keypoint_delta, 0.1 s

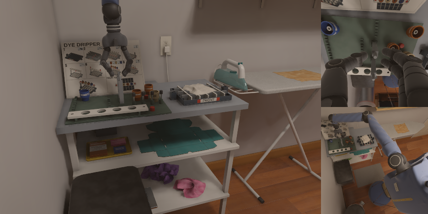R -199 247 1001, 2 100 0, 96 -2 26, 34, tips 0 -29 176, 15 28 178, -15 28 178. Base. Camera 402, 0 39 92, 100 0 0

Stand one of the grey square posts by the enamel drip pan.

R499503500505499501497499498t500502500i500498500m500498500
